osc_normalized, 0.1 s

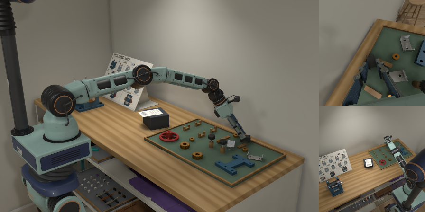R 813 -278 57, 36 -45 -82, -78 -63 1, 28. Base. Camera -522 -1292 830, 59 72 -36, 77 -63 -1

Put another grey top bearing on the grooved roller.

[-0.033, 0.090, 0.094, 0.006, 0.004, 0.022, 0.74, 0.000, 0.000, 0.000]
